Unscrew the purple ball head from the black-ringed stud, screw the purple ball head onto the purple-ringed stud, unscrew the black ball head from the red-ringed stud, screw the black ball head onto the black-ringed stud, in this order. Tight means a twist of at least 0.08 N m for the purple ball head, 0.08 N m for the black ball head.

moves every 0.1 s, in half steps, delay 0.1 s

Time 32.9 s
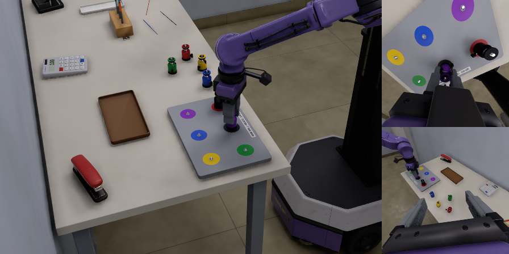C540 R502659630462556426407481533094e561640744 L518724524500600500534500594027e592632514

L500500500500480500500
hold
hold
hold
L500498500500536500511
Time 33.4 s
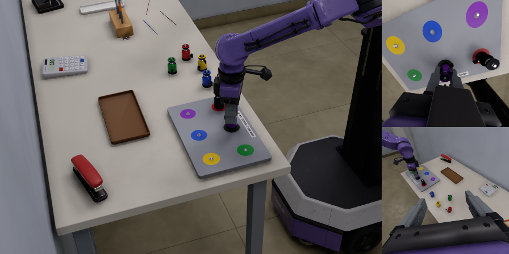C540 R502659630462555426407481533094e561640744 L518724524500600500519500598027e592631515

L502496499500572500500
L502496499500612500500e503500497
L502496499500632500500
L500496500500642500500e498498501
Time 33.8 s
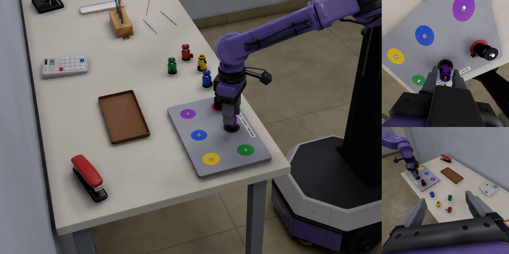C540 R502659629462556426407481533094e561640744 L518724524500600500556500583038e593632514

L498496501500646500500
L498498501500648500500e498500501
L500498500500648500500
L500500500500648500500e498500501
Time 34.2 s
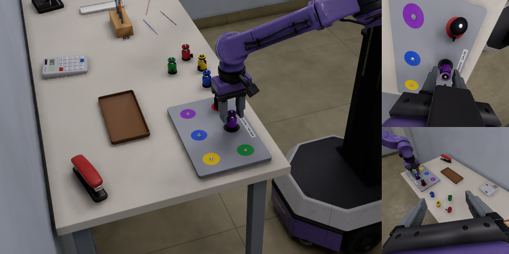C540 R502659630462555426407481533094e561640744 L518723524500600500599500515038e593632514

L500500500500648500500
L500500500500648500500e500496503
L500500500501648502500
L500498500501648502500e503494500
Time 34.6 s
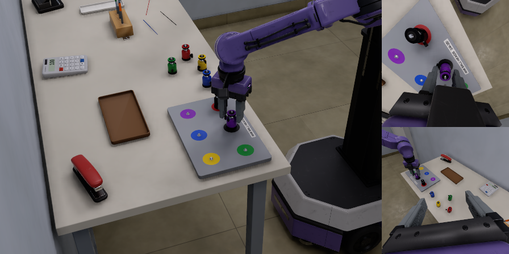C540 R502659630462556426407481533094e561640744 L518723524500600500584500445038e593632514

L500500500501650502500
L500500500500650500500e501496502
L500500500500648500500
L500500500500648500500e500496503
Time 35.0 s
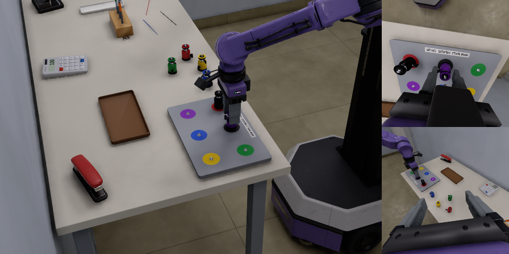C540 R502659629462555426407480533094e561640744 L518723524500600500504500400038e593632514

L500500500500648500500
L500500500500648500500e500496503
L500502500500648500500
L500504500500648500500e500496503
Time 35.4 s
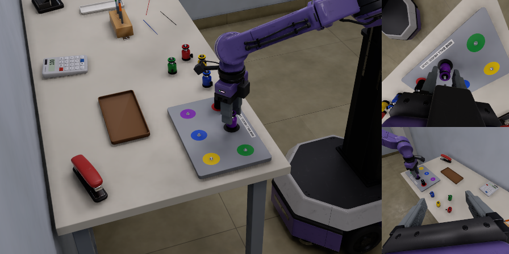C540 R502659630462556426407481533094e561640744 L518723524500600500429500430038e593632514

L500504500500648500500
L500504500500648500500e498496504
L500502500500640500500
L500502500500602500500
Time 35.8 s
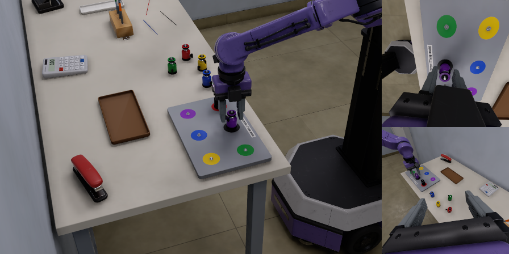C540 R502659629462555426407481533094e561640744 L518724524500600500400500495038e592632514

L502500499500558500500e498498501
hold
L500500500500506500462
hold
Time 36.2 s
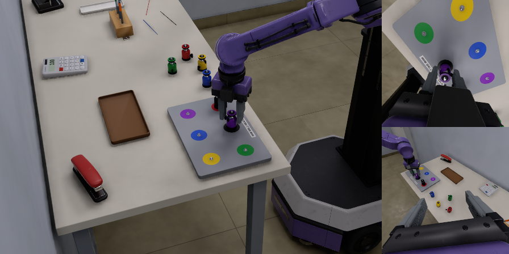C540 R502659629462555426407481533094e561640744 L518724524500600500408500539038e592632515

hold
hold
L500500500500492500500
L500500500500454500500
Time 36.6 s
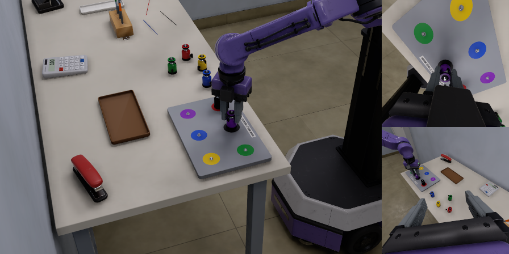C540 R502659629462556426407481533094e561640744 L518724524500600500408500539027e592632515

L500500500500410500500
L500500500500374500500
L500500500500360500500
L500500500500356500500e498498501
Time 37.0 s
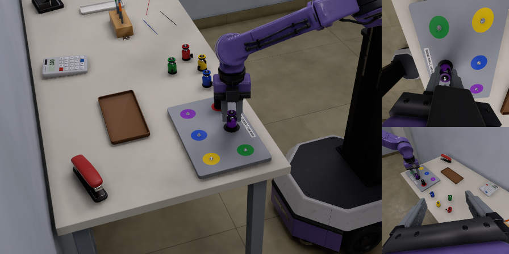C540 R502659629462556426407481533094e561640744 L518724524500600500400500492027e592632515

L500500500500356500500
L500500500500354500500
L500500500500354500500
L500500500500354500500
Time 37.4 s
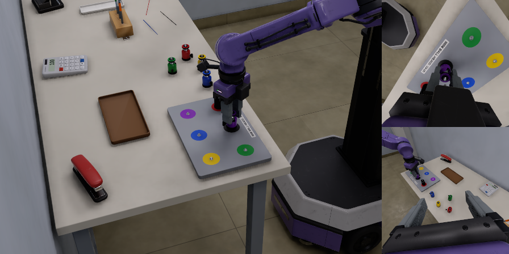C540 R502659630462555426407481533094e561640744 L518724524500600500446500416027e592632514

L498500501500356500500e500496503
L500500500500354500500
L497500500500354500500
L499500498500354500500
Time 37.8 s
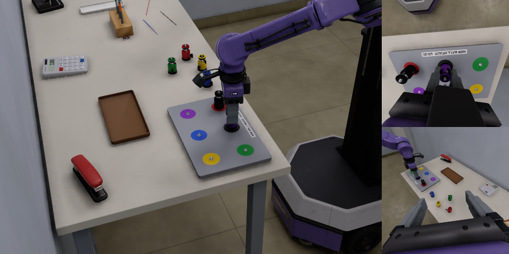C540 R502659630462555426407481533094e561640744 L518724524500600500525500403027e592632515

L499500498500354500500
L499500498500356500500
L499500498500354500500
L499500498500354500500e500494503
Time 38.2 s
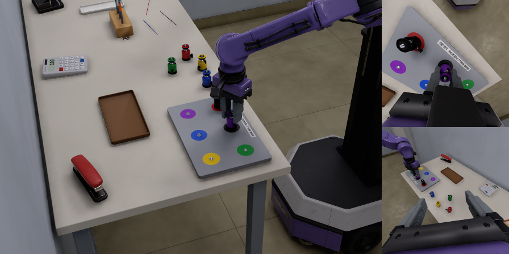C540 R502659630462555426407481533094e561640744 L518724525500600500582500443027e592632514

L499500498500354500500
L499500498500356500500
L499500498500356500500
L499500498500354500500
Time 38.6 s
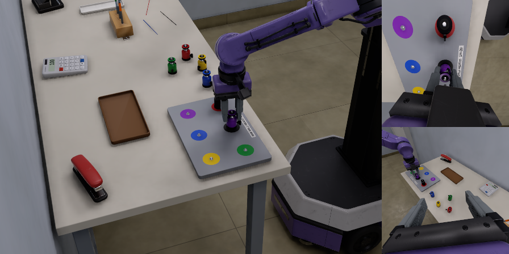C540 R502659630462555426407481533094e561640744 L518724525500600500595500531027e592632515

L500500497500354500500
L502500499500354500500
L502500499499362498500
L502500499499400498500
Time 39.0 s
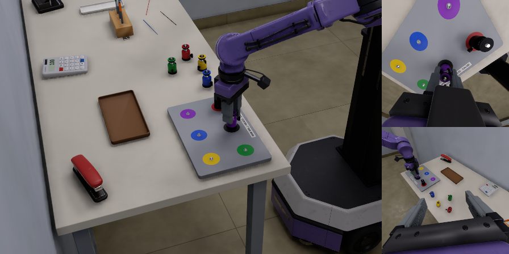C540 R502659630462555426407481533094e561640744 L518724524500600500543500590027e593632514

L502500499500444500500
hold
L500500500500494500500
hold
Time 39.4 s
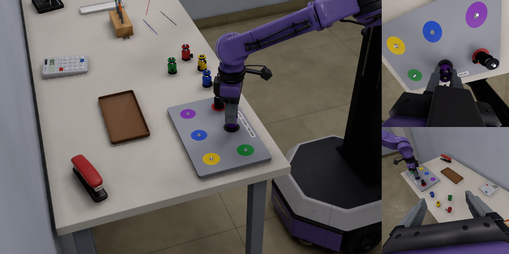C540 R502659630462555426407481533094e561640744 L518724524500600500519500598027e593632514

hold
hold
L502498499500536500511e498494504
L502496499500574500500
L502494499500612500500
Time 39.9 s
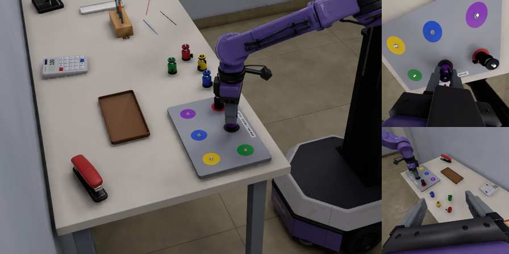C540 R502659630462556426407481533094e561640744 L518724524500600500527500596027e593632514

L502494499500632500500e502500499
L502492499500642500500
L502492499500646500500e500498500
L500496500500648500500e498498501
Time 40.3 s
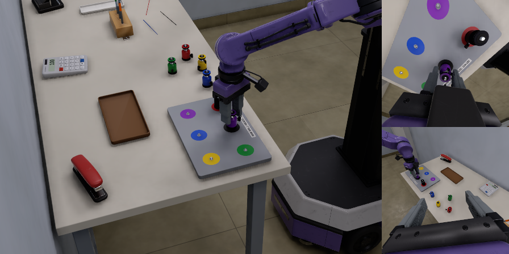C540 R502659629462556426407481533094e561640744 L518723524500600500584500554038e593632514

L500500500500648500500
L498502501500650500500e498500501
L500500500500648500500
L500500500500648500500e497500503
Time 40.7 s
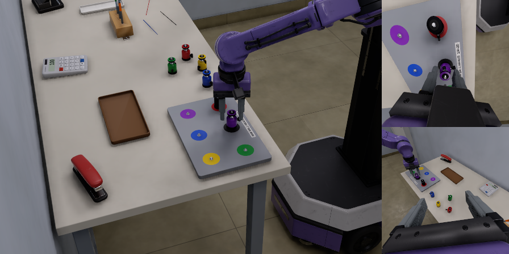C540 R502659629462556426407481533094e561640744 L518723524500600500596500473038e593632514

L500498500500648500500
L500500500500648500500e500496503
L500500500501650502500
L500500500501648502500e500498500
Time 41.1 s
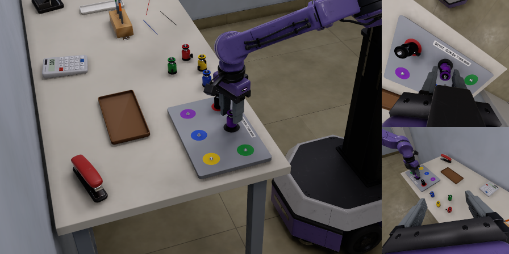C540 R502659630462556426407481533094e561640744 L518723524500600500545500411038e593632514

L500500500501648502500
L500500500500648500500e500496503
L500500500500648500500
L500500500500648500500e498496504
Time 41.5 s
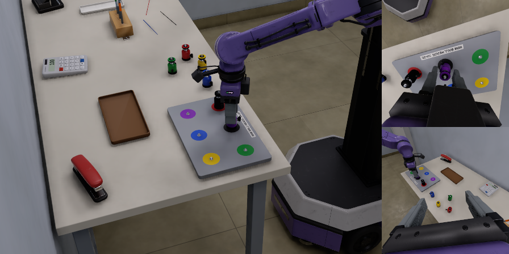C540 R502659629462555426407481533094e561640744 L518723524500600500474500404038e593632514

L500502500500648500500
L500504500500648500500e500496503
L501504502500648500500e497498503
L500504500500648500500e495498504
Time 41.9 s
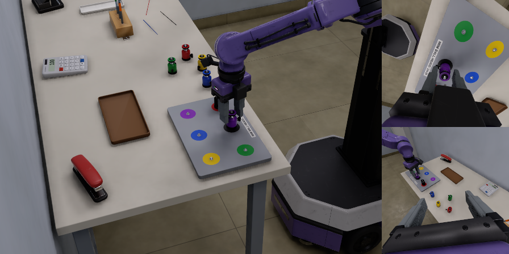C540 R502659630462556426407481533094e561640744 L518723524500600500411500455038e593632514

L500502500500642500500
L500502500500602500500e503498500
L502500499500558500500
hold
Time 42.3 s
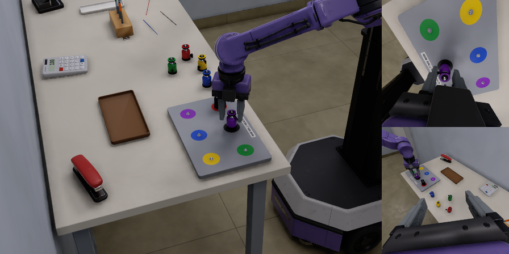C540 R502659630462556426407481533094e561640744 L518724524500600500405500530038e592632514

L500500500500506500462
hold
hold
hold
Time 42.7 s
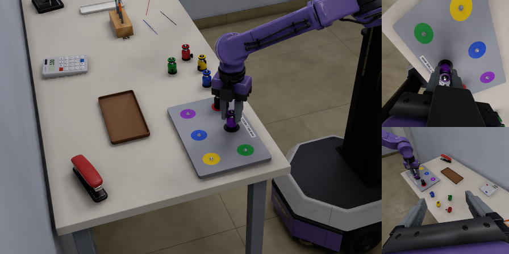C540 R502659630462555426407481533094e561640744 L518724524500600500408500540027e592632515

L500500500500492500500
L500500500500454500500
L500500500500410500500
L500500500500374500500e498498501
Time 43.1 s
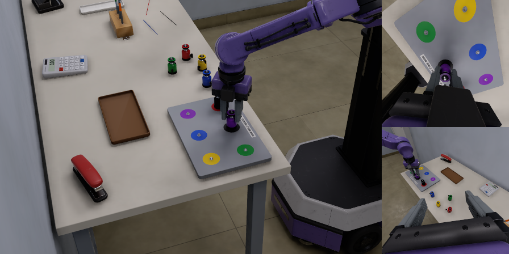C540 R502659629462556426407481533094e561640744 L518724524500600500402500520027e593632514

L500500500500360500500
L500500500500356500500
L500500500500356500500
L500500500500354500500
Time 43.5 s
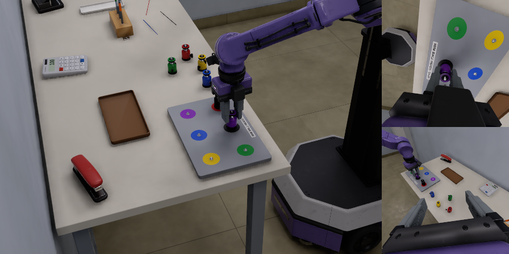C540 R502659630462555426407480533094e561640744 L518724524500600500412500453027e592632515

L500500500500354500500e500496503
L500500500500354500500
L500500500500356500500
L500500500500354500500
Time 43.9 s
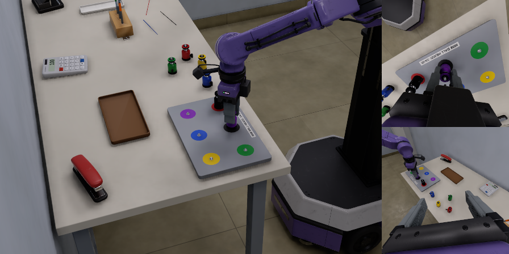C540 R502659630462555426407481533094e561640744 L518724524500600500474500403027e592631515

L500500500500354500500
L499500498500354500500
L499500498500354500500
L499500498500354500500e498498501
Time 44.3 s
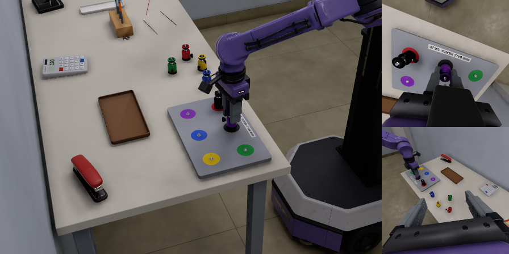C540 R502659630462555426407481533094e561640744 L518724524500600500561500421027e593632514

L499500498500354500500
L499500498500356500500
L499500498500356500500
L499500498500354500500
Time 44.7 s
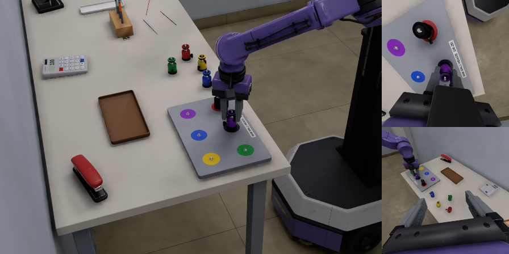C540 R502659630462555426407481533094e561640744 L518724525500600500598500481027e593632514

L499498498500354500500
L499498498500354500500
L500496500500354500500
L500496500500354500500e500496503
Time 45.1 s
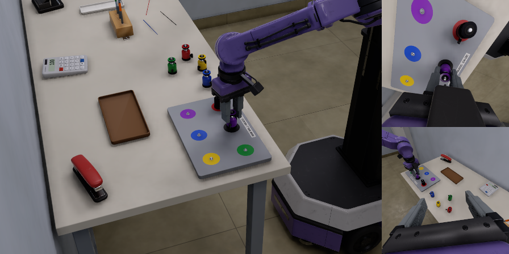C540 R502659630462555426407481533094e561640744 L518723524500600500575500567027e593632514

L500496500500362500500
L500496500500400500500
hold
L502498499
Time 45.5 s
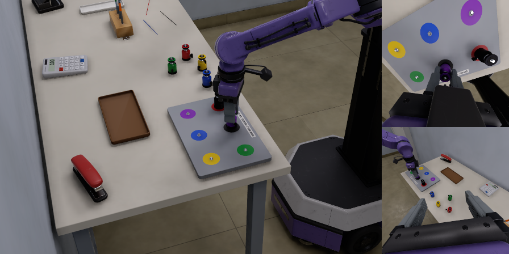C540 R502659630462556426407481533094e561640744 L518723524500600500522500598027e593632514

hold
hold
hold
L500494500500502503500
L498488501499504508500
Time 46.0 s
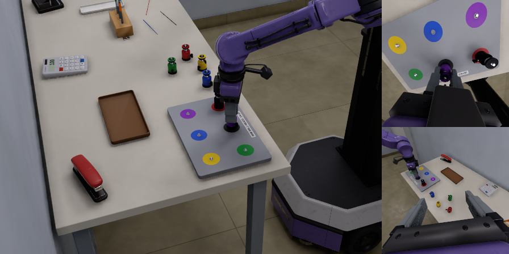C540 R502659629462556426407481533094e561640744 L518723524500600500520500598027e593632514

L497476500495508517500e530498476
L496466498493512523500e546500465
L496456495491518530500e561500458
L497450493492520535500
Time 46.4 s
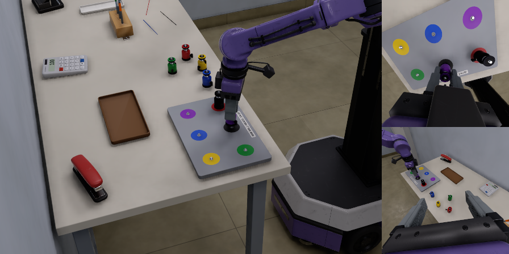C540 R502659630462555426407481533094e561640744 L517720524493600498523504597027e597631511

L501446492492522538500
L502444490490522539500
L507446489490522539500
L510448490490522539500
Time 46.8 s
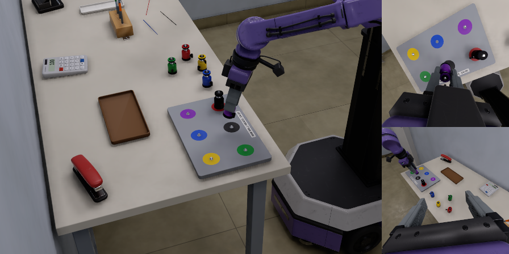C540 R502659629462555426407481533094e561640744 L517712523472596495533514593027e609630505

L513450487490522539500
L517454483490522539500e593538466
L521456481490522539500e600550468
L525460480490522539500
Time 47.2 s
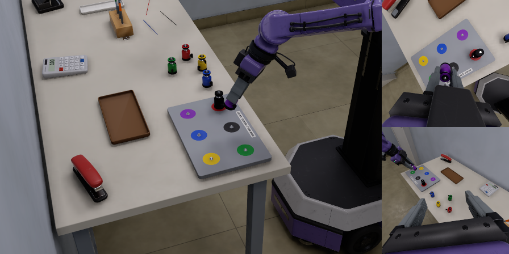C540 R502659630462555426407481532094e561640744 L519703520449586495540529587027e627635498

L526464479490520536500
L526470481491518533500
L521476485493516529500
L518482488495512522500
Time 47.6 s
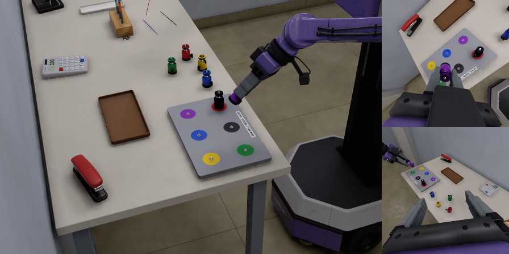C540 R502659629462555426407481533094e561640744 L523697517434575497542541581027e639642496

L512488490495508517500
L509492492498506510500
L505496493498504507500
L503498497
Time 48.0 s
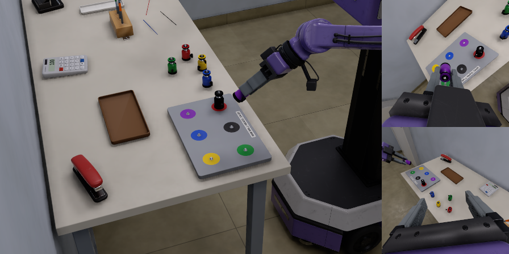C540 R502659629462556426407481533094e561640744 L525695515426567499542547577027e647648495

hold
hold
hold
L502498499503498500500
L507494487509492498500
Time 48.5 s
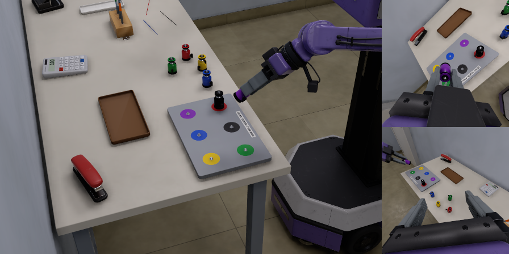C540 R502659629462556426407481533094e561640744 L526695515425566500542548577027e648649496

L520484464520480496500
L536474440536466497500
L554468423553452499500
L567464418568444502500
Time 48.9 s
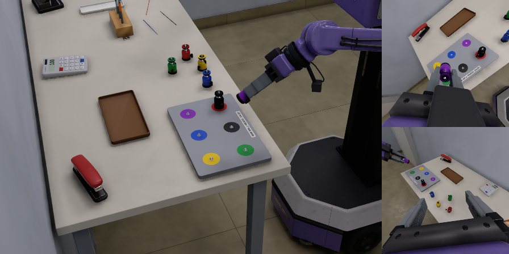C540 R502659630462555426407481533094e561640744 L528693511426567499536540584027e652651496

L575468421579442506500
L578470432583444513500e579602547
L576476444581450517500e572616557
L570480459574458522500e557616564
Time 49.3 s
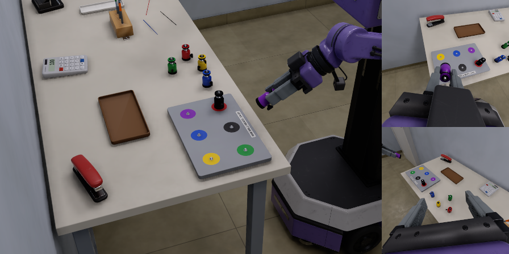C540 R502659629462555426407481532094e561640744 L540687498424565503506503600027e665664501

L561486471564466523500e546606566
L552490481552474523500e533590563
L541492487539480517500e523572554
L528496493526488513500
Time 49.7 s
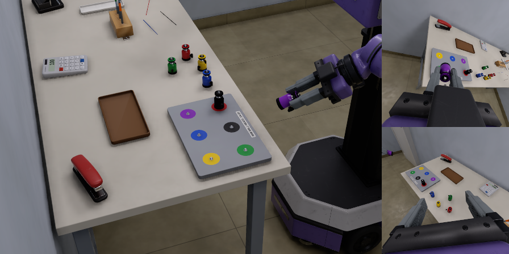C540 R502659629462556426407481533094e561640744 L551685492416553508487465593027e673682511

L516498497
L507500499505498503500
hold
hold
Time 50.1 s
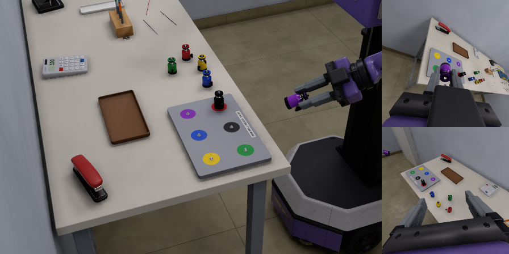C540 R502659629462556426407481533094e561640744 L554684491412547509484454587027e675688516

hold
Le486524508
Le465554520
Le443580531
Le428588538
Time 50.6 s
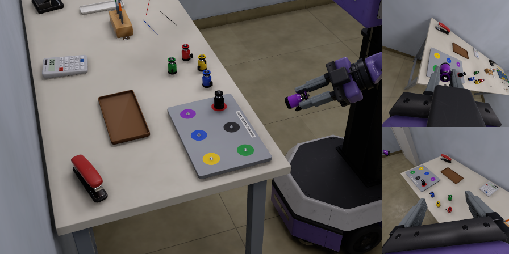C540 R502659629462556426407480533094e561640744 L554684491412547509484454587027e673691518

Le417586541
Le410580544
Le404572547
Le400562548
